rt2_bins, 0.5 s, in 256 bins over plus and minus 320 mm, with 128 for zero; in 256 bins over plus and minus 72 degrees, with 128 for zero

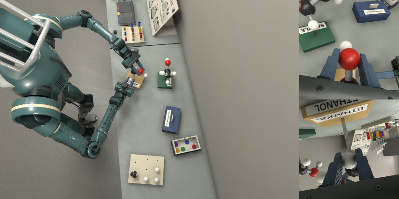R 465 77 102, 49 81 -33, -86 51 0, 24. L 529 95 167, 55 -54 -64, -70 -72 0, 34. Base. Camera 430 -539 1292, 11 36 -93, 99 -13 6

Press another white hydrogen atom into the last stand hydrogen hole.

0 130 132 129 128 128 128 219 128 128 128 128 128 128 255 128 128 128
